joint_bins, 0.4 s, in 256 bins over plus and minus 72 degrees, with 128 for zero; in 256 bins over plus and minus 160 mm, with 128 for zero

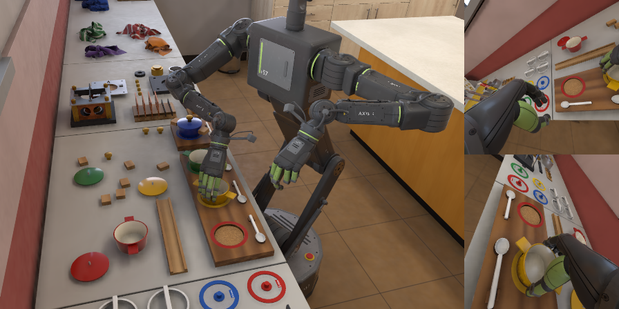R joints 60 14 -90 101 28 -69 56, 421 85 64, 3 -5 -100, 80 61 0, 91, tips 15 -7 124, 22 100 126, 4 99 126, -12 95 122, -27 95 107. L joints 89 91 -92 135 61 -63 51, 384 336 230, 0 0 -100, -100 0 0, 23, tips 15 -28 124, 24 -66 126, 6 -65 125, -10 -40 66, -21 -39 59. Torso joints 457. Base. Camera 1114 915 936, -56 -61 -56, -76 65 4

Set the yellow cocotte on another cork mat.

128 128 128 127 128 129 128 255 128 93 127 129 148 125 128 142 128 127 137 127 128 129 128 128 128 128 128 128 128 128 61 128 128 128 128 128 128 128 128 128 128 128 128 128 128 128 128 128 128 128
